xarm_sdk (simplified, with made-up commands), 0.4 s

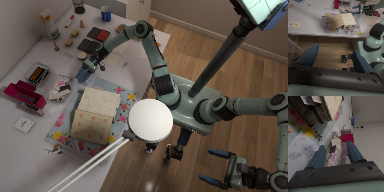R 19 -666 84, 89 -25 -38, 36 -10 93, 60. L 307 83 401, -8 -78 -62, -99 13 -4, 94. Camera 525 -157 1104, -48 -9 -87, -36 93 10
right.set_servo_cartesian([19.0, -666.4, 83.8, 112.2, -0.2, 74.5])
right.set_gripper_position(543)
left.set_servo_cartesian([306.8, 83.0, 401.3, -176.5, -51.8, -100.1])
left.set_gripper_position(850)

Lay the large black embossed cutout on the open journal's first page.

right.set_servo_cartesian([45.1, -689.3, 68.5, 112.2, -0.2, 74.5])
left.set_servo_cartesian([306.7, 82.9, 401.3, -176.5, -51.8, -100.1])
